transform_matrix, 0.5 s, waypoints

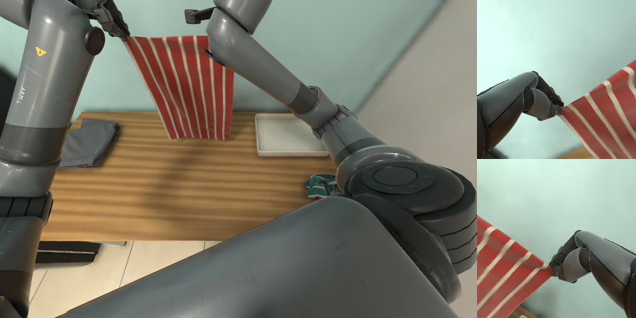R 595 -203 1310, 49 -17 -85, 81 -27 52, 0, tips 11 37 123, 24 48 124, 6 53 126, -13 47 121. L 693 67 1310, 49 -17 -85, -81 27 -52, 0, tips 14 -40 124, 24 -51 125, 6 -50 124, -13 -47 121. Base. Head -22 58. Camera 114 -26 1487, 49 -20 -85, -38 -93 0
right matrix: 0.315 0.812 0.492 0.595 0.949 -0.267 -0.167 -0.203 -0.004 0.520 -0.854 1.310; gripper: 0.000; thumb: 0.011 0.037 0.123; index: 0.024 0.048 0.124; middle: 0.006 0.053 0.126; ring: -0.013 0.047 0.121
left matrix: -0.318 -0.810 0.492 0.693 -0.948 0.270 -0.168 0.067 0.003 -0.520 -0.854 1.310; gripper: 0.000; thumb: 0.014 -0.040 0.124; index: 0.024 -0.051 0.125; middle: 0.006 -0.050 0.124; ring: -0.013 -0.047 0.121
base: 0.000 0.000 0.000
head: -0.385 1.011

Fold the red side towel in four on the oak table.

right matrix: 0.355 0.798 0.487 0.627 0.935 -0.300 -0.189 -0.219 -0.005 0.523 -0.853 1.299; thumb: 0.023 0.078 0.101; index: 0.022 0.025 0.111; middle: 0.006 0.037 0.117
left matrix: -0.357 -0.796 0.489 0.738 -0.934 0.304 -0.188 0.047 0.001 -0.524 -0.852 1.299; thumb: 0.024 -0.083 0.100; index: 0.022 -0.025 0.111; middle: 0.006 -0.038 0.118
head: -0.383 1.011
